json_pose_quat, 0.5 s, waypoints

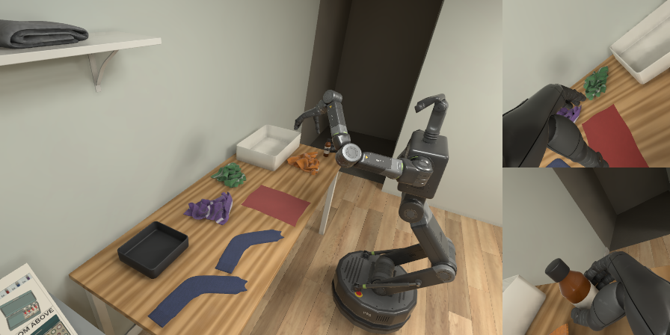R 593 -478 69, 95 0 -31, 0 -100 0, 37, tips 15 15 124, 21 66 126, 4 69 125, -12 72 122, -28 67 109. L 584 158 445, 0 0 -100, -100 0 0, 96, tips 15 12 123, 21 -106 124, 4 -106 125, -13 -107 122, -28 -104 102. Base. Camera 159 1616 1052, 40 -77 -50, -87 -48 5
{"right": {"position": [0.593, -0.478, 0.069], "rotation": [0.002, 0.810, -0.001, 0.587], "gripper": 0.037, "thumb": [0.015, 0.015, 0.124], "index": [0.021, 0.066, 0.126], "middle": [0.004, 0.069, 0.125], "ring": [-0.012, 0.072, 0.122], "little": [-0.028, 0.067, 0.109]}, "left": {"position": [0.584, 0.158, 0.445], "rotation": [0.000, 0.707, -0.707, 0.000], "gripper": 0.096, "thumb": [0.015, 0.012, 0.123], "index": [0.021, -0.106, 0.124], "middle": [0.004, -0.106, 0.125], "ring": [-0.013, -0.107, 0.122], "little": [-0.028, -0.104, 0.102]}, "base": [0.000, 0.000, 0.000]}

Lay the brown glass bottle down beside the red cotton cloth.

{"right": {"position": [0.593, -0.477, 0.069], "gripper": 0.018, "thumb": [0.016, 0.038, 0.120], "index": [0.021, 0.055, 0.122], "middle": [0.004, 0.060, 0.123], "ring": [-0.012, 0.068, 0.121], "little": [-0.027, 0.064, 0.109]}}
